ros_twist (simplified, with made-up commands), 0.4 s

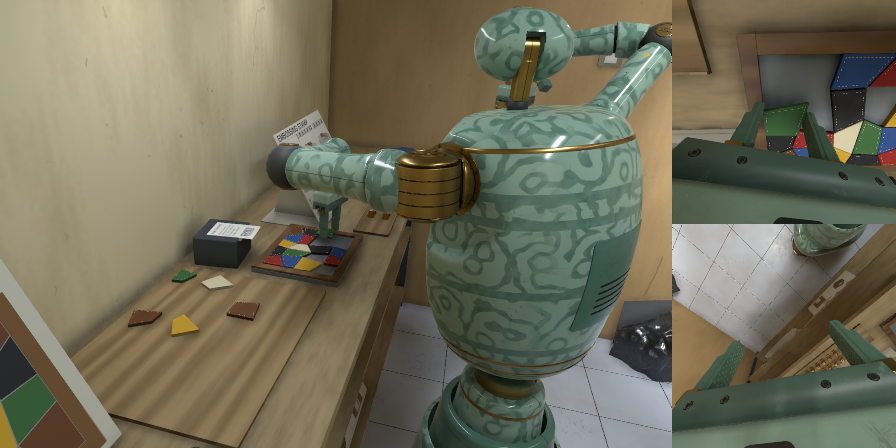R 307 -363 311, 0 0 -100, 0 100 0, 110. L 542 53 40, 0 0 -100, -35 94 0, 50. Base. Camera -384 827 585, 69 -60 -40, -64 -77 4

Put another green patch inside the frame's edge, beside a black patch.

right_twist: {linear: {x: 0.000, y: 0.000, z: 0.000}, angular: {x: 0.00, y: 0.00, z: 0.00}}
right_gripper: {position: 0.110}
left_twist: {linear: {x: 0.001, y: 0.000, z: -0.017}, angular: {x: 0.00, y: 0.00, z: 0.00}}
left_gripper: {position: 0.060}
cmd_vel: {linear: {x: 0.000, y: 0.000}, angular: {z: 0.000}}
